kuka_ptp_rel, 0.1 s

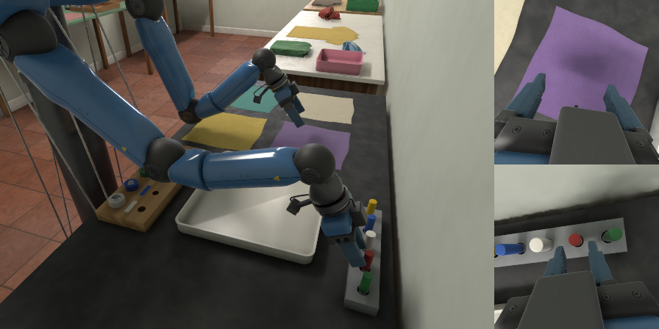R joints 1 45 63 1 -78 -2, 789 -230 68, 50 0 -87, 1 -100 0, 36. L joints 8 12 122 -1 -99 1, 569 291 90, 57 10 -82, 17 -98 0, 92. Torso joints 561. Base. Camera 711 -716 594, -25 78 -58, 95 31 0

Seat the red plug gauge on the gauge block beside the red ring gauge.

R: PTP_REL {A1 -0.01, A2 1.04, A3 -2.52, A4 0.00, A5 1.48, A6 -0.01}
